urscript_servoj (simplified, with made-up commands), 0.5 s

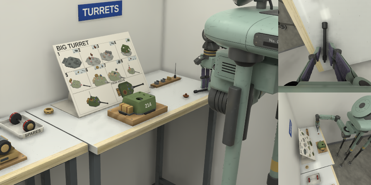R joints 90 98 -83 91 -82 97 -75, 621 -374 27, 0 0 -100, 98 -21 0, 25. Torso joints 590. Base. Camera -461 989 612, 71 -61 -34, -65 -76 2
servoj([1.5644, 1.7102, -1.4418, 1.5905, -1.4243, 1.6962, -1.3167])
rq_move(202)
set_torso([0.590])
set_base([0.000, 0.000, 0.0000])

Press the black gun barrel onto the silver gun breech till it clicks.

servoj([1.5669, 1.7000, -1.4519, 1.5990, -1.4347, 1.6850, -1.3134])
set_base([0.000, 0.000, 0.0001])
